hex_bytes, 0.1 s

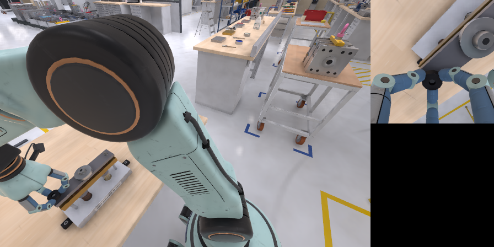R -391 446 152, 0 100 -1, 97 0 -26, 23, tips 0 -20 145, 17 9 145, -17 10 145. Base. Head -66 45. Camera 1467, 0 70 71, 100 0 0

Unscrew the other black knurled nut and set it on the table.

800800800801800872EC680074D84D8F387388072688D88D800800800800800
